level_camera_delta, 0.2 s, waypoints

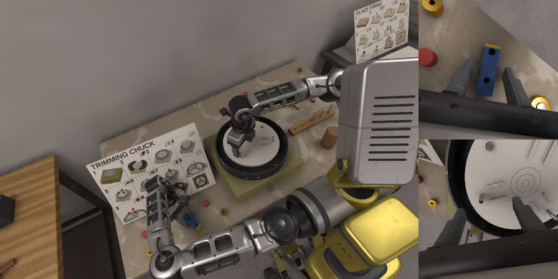R 43 687 462, 3 100 2, 59 -3 81, 73. L -179 870 252, 47 81 -36, -60 0 -80, 48. Base. Camera 895, -10 80 59, 99 12 0

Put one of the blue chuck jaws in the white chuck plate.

R530495528498503499531 L500502500500500500462 B500500500
